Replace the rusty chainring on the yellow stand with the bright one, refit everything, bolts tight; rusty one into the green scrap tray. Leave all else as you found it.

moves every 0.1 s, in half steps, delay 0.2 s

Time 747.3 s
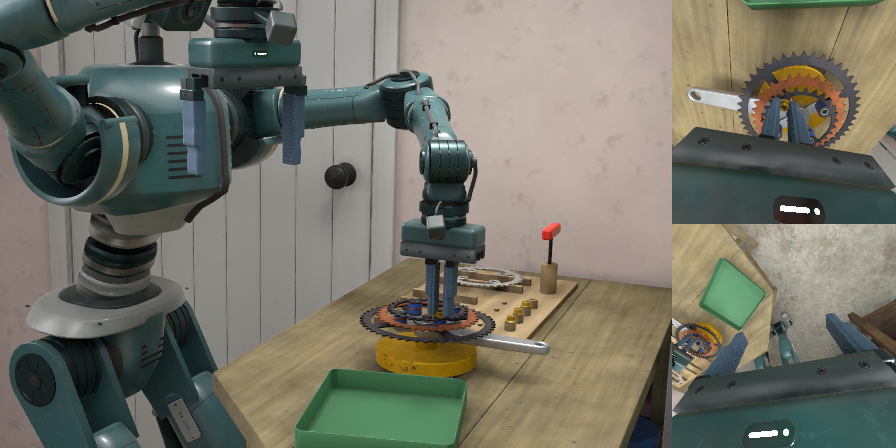C511 R476536505499600500425500434110e406503516 L540600591501600500403501526012e531528663

L502500500500392500500
L502500500500392500500e496486497
L502500502500392500500
L502500502500394500500e497486496
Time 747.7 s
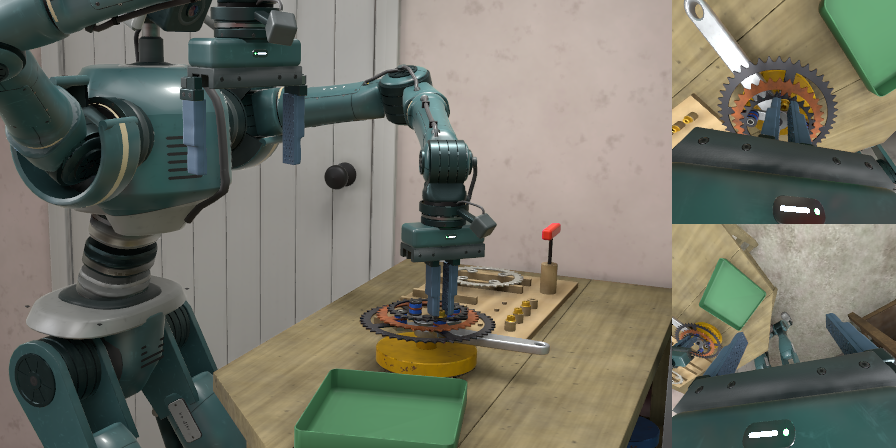C511 R476535505499600500425500434110e406503516 L540600591501600500415500447012e530526663

L502500502500394500500
L502500502500392500500e495484495
L502500502500392500500
L502500502500392500500
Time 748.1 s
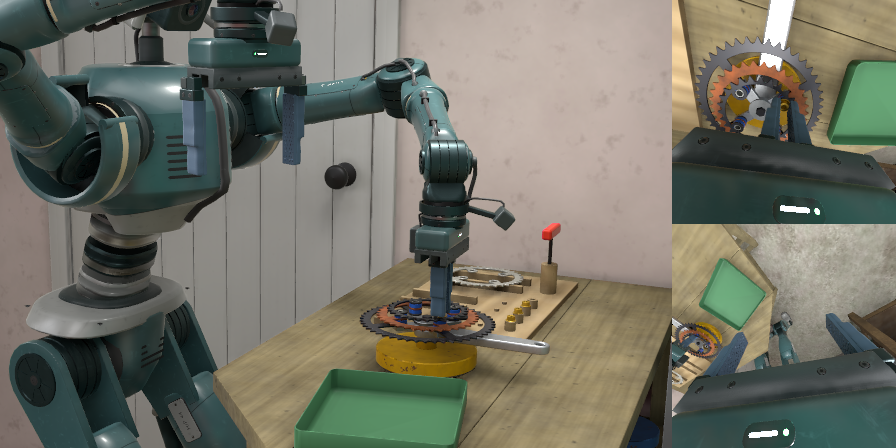C511 R476535505499600500425500434110e406503516 L540600591501600500470500405012e530524662

L502500502500392500500e495484495
L502500502500394500500
L502500502500396500500
L502502502500402500500e491482493
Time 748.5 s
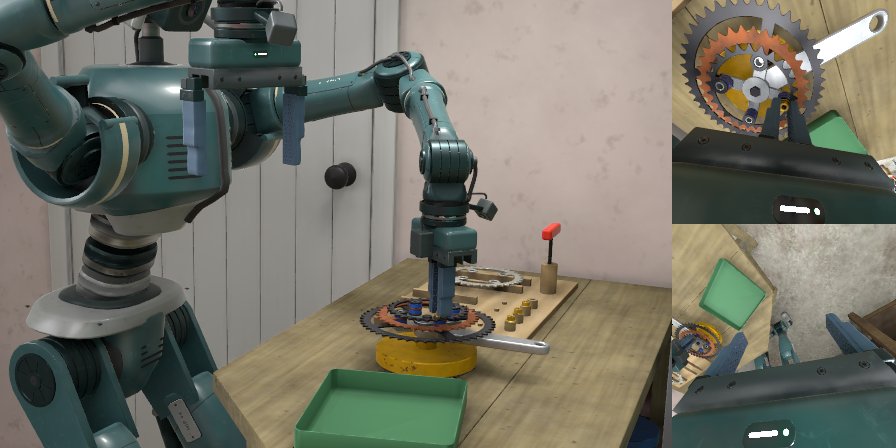C511 R476535505499600500425500434110e406503516 L540600591500600500549500413012e529521661

L502502502500424500500
L502502502500450498510
L502502502500476498508
hold
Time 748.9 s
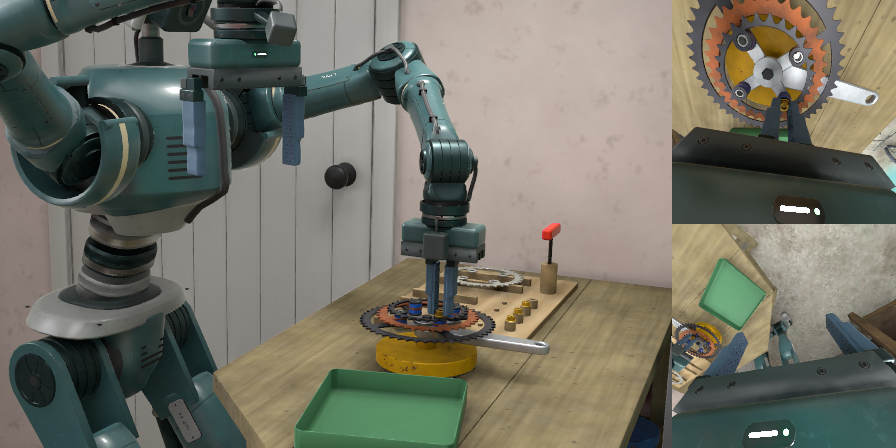C511 R476535505499600500425500434110e406503516 L540600591500600499595500469012e527517659

hold
L500500500502502500500
L500498500500516500500
L498500500500536500500
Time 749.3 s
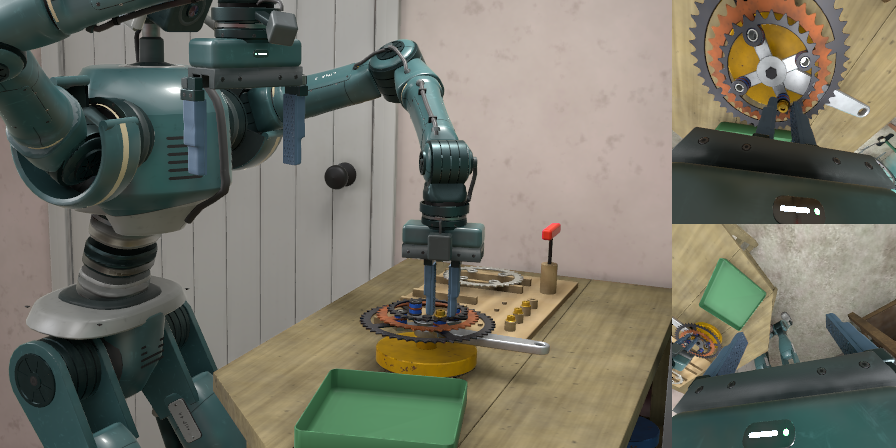C511 R476535505499600500425500434110e406503516 L540600591501600500597499475020e527517659

L498500500500564500500
L500500500500590500500e507514505
L500500500500602502500
L500500500500606500500e505512505
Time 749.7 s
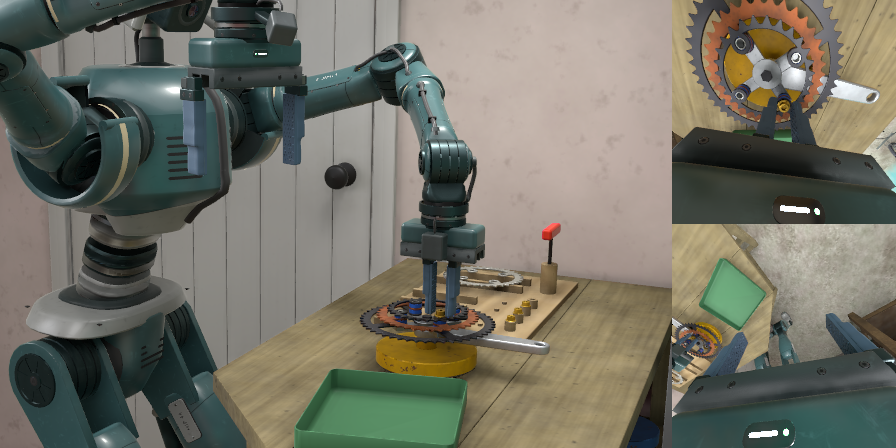C511 R476535505499600500425500434110e406503516 L540600591501600500581499442020e528519661

L500500500500606500500
L500498498500606500500
L500500500500606500500e505514505
L500502500500608500500
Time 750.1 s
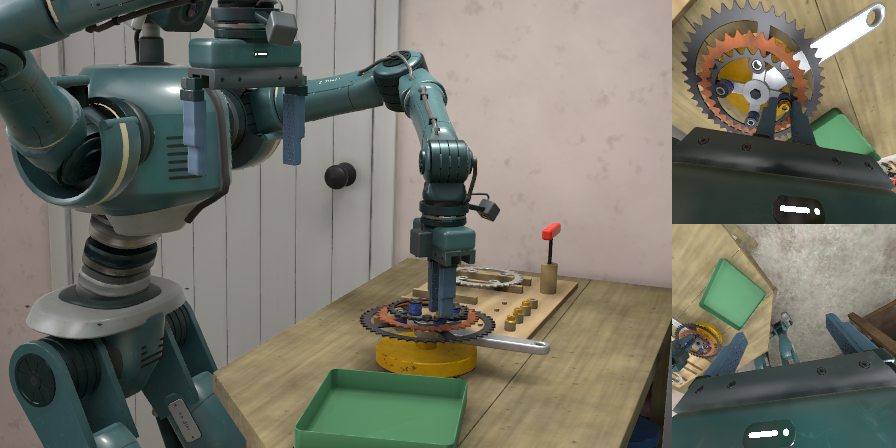C511 R476535505499600500425500434110e406503516 L540600591500600500515500401020e530523662

L500500500500608500500e504512503
L500500500500606500500
L500500500500606500500e502508500
L500500500500608500500
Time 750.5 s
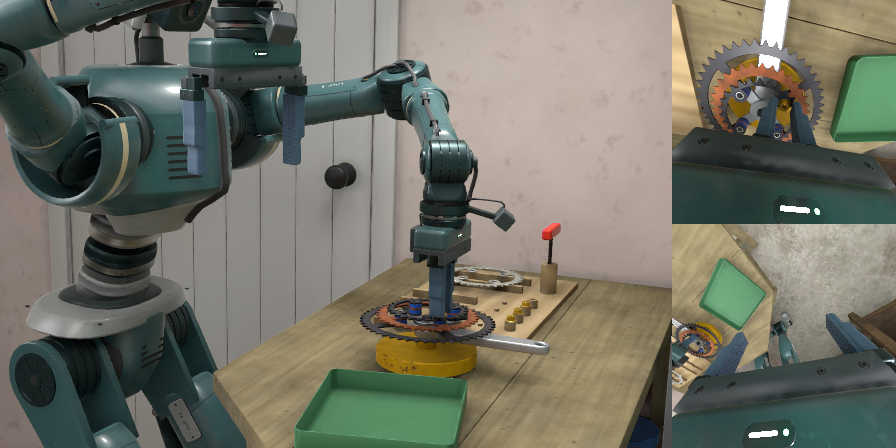C511 R476535505499600500425500434110e406503516 L540600591500600500438500421020e530526663

L500500500500608500500
L500500500500608500500e502508500
L500500500500606498500
L498500498500606498500
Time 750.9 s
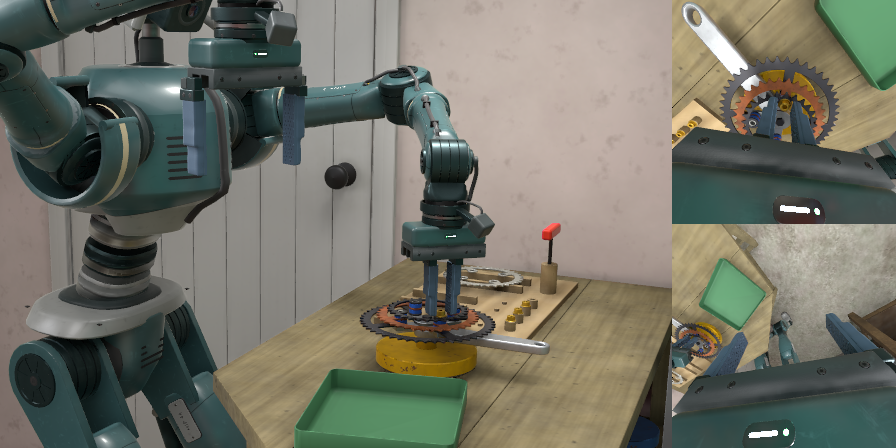C511 R476535505499600500425500434110e406503516 L540600591500600500402500481020e531528663

L500500500500608500500e502510500
L502500500500608500500
L500500500500606500500
L500500500500606500500e502508502
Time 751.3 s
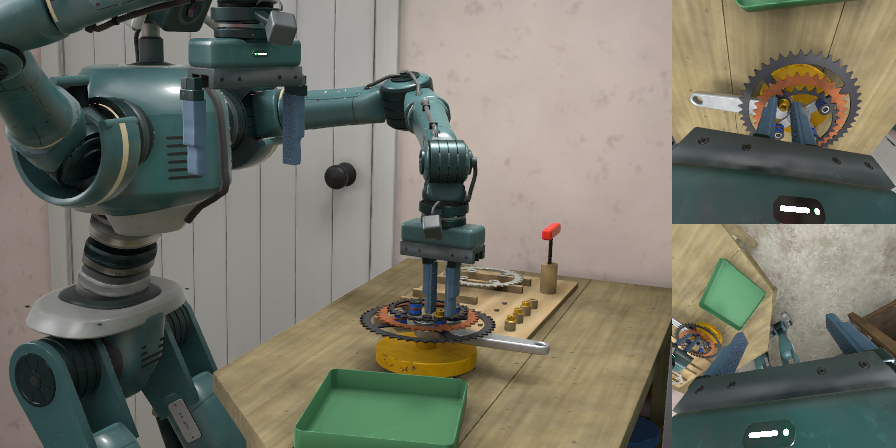C511 R476535505499600500425500434110e406503516 L540600591500600500425500566020e531530664

L500500500500608500500
L500500500500608500500e500502498
L500500500500606500500
L500498500500606500500
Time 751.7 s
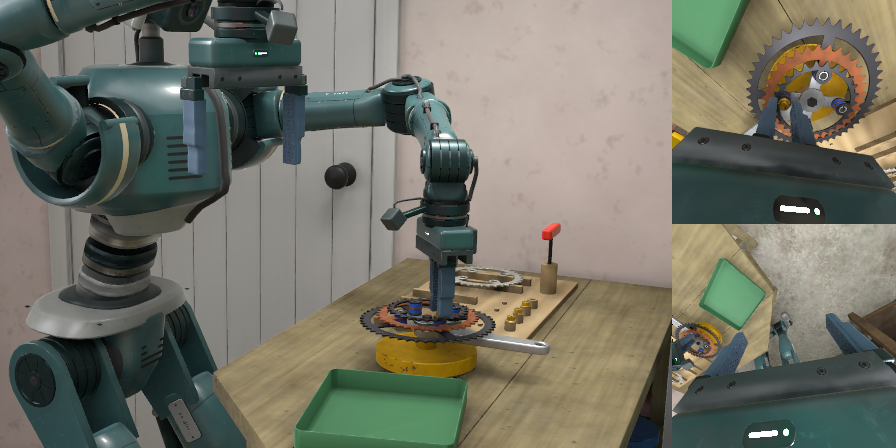C511 R476535505499600500425500433110e406503516 L540600591500600500487500599020e532531664

L500500500500604500500e501508504
L500502500500598500500
L500502500500576500500
L500500500500548500500e500500502
